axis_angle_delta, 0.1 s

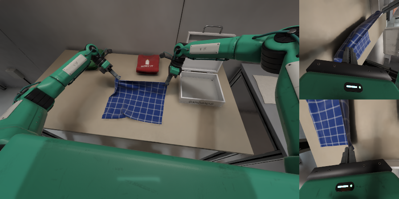R 652 -29 924, -23 26 -94, 97 1 -24, 2. L 650 293 922, -17 -67 -72, -57 -53 63, 2. Base. Head 8 55. Camera 128 11 1472, 56 8 -82, 14 -99 0

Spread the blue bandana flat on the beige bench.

right position: -3.1 -0.1 3.2; rotation: 0.80 -0.60 0.00 1.3; gripper: 0.0
left position: -3.2 0.1 3.2; rotation: -0.57 -0.70 -0.43 2.3; gripper: 0.5
